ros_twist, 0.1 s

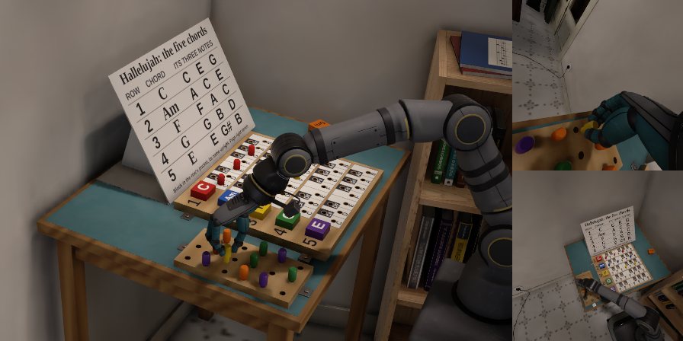R 520 284 68, 0 0 -100, 80 60 0, 10, tips 13 27 104, 20 49 105, 6 49 105. Base. Camera 45 1283 918, 34 -78 -52, -90 -43 7

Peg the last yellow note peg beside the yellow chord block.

twist: {linear: {x: 0.009, y: -0.220, z: 0.021}, angular: {x: -0.01, y: 0.00, z: -0.28}}
gripper: {position: 0.000}
thumb: {thumb_x: 0.000, thumb_y: 0.000, thumb_z: 0.000}
index: {index_x: 0.000, index_y: 0.000, index_z: 0.000}
middle: {middle_x: 0.000, middle_y: 0.000, middle_z: 0.000}
cmd_vel: {linear: {x: 0.000, y: 0.000}, angular: {z: 0.00}}
